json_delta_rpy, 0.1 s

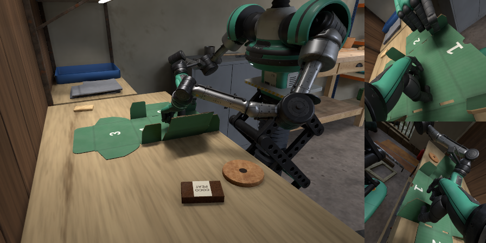R 375 -76 890, -1 12 -99, 5 99 12, 25, tips 16 20 106, 16 76 108, 6 44 74, -10 40 66, -21 39 60. L 474 33 839, 1 -1 -100, -11 99 -1, 28, tips 15 -17 106, 16 -78 107, 6 -43 74, -10 -40 66, -21 -39 60. Base. Camera 741 832 1241, -31 -86 -40, -94 34 -1

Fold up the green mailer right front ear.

{"right": {"position": {"x": -0.4, "y": 4.4, "z": -10.0}, "grip": 0.29}, "left": {"grip": 0.21, "thumb": {"thumb_x": 0.1, "thumb_y": -1.1, "thumb_z": -0.1}, "index": {"index_x": 0.0, "index_y": 1.0, "index_z": -0.1}}}
